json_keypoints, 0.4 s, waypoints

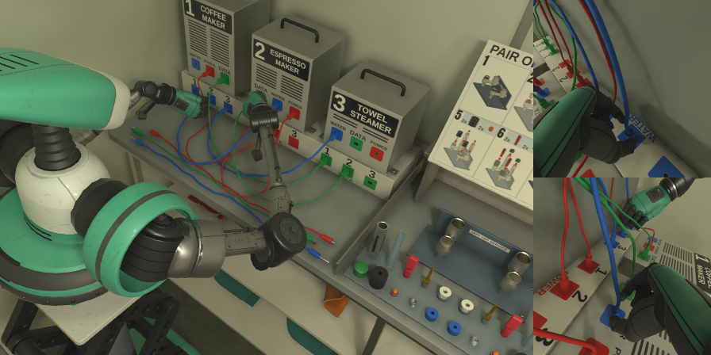R 667 8 145, 91 2 -41, -8 99 -13, 13, tips 15 27 124, 15 67 125, 6 43 74, -10 40 65, -22 40 59. L 660 276 41, 92 17 -37, -2 93 38, 14, tips 16 -26 125, 16 -67 125, 7 -43 74, -10 -40 66, -22 -40 58. Base. Camera -240 -652 983, 57 41 -71, 62 -79 4
{"right": {"points": [558.0, 5.2, 194.4, 668.6, -8.4, 146.9, 665.8, 24.3, 142.7], "thumb": [14.9, 26.9, 124.2], "index": [15.3, 66.5, 125.1], "middle": [6.5, 43.4, 74.1], "ring": [-9.5, 40.5, 65.4], "little": [-21.6, 39.6, 59.0]}, "left": {"points": [550.6, 255.2, 84.7, 660.1, 291.2, 47.3, 660.8, 259.8, 34.5], "thumb": [15.8, -26.0, 124.8], "index": [15.6, -66.6, 125.5], "middle": [6.6, -43.3, 74.3], "ring": [-9.7, -40.2, 66.2], "little": [-21.9, -39.9, 58.5]}, "base": [0.0, 0.0, 0.000]}

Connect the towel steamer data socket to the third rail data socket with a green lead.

{"right": {"points": [459.1, -12.3, 241.8, 562.9, -47.4, 190.3, 567.5, -14.9, 187.8], "thumb": [14.8, 26.4, 124.4], "index": [14.6, 67.1, 125.1], "middle": [6.4, 43.5, 74.2], "ring": [-9.6, 40.7, 64.9], "little": [-21.5, 39.2, 59.3]}, "left": {"points": [482.9, 227.1, 145.4, 582.5, 283.0, 105.2, 589.9, 252.7, 94.8], "thumb": [15.6, -26.5, 124.8], "index": [14.8, -67.3, 125.3], "middle": [6.6, -43.3, 74.1], "ring": [-9.7, -40.2, 66.3], "little": [-21.4, -39.5, 59.3]}, "base": [0.0, -0.1, 0.000]}
